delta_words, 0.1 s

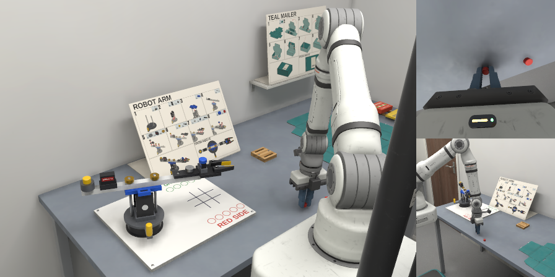R 338 806 1134, 0 100 0, 94 0 35, 15. Base. Camera 827, 1 45 89, 100 -2 0

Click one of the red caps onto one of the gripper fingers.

R left 1 up 30 close 15 B500500500
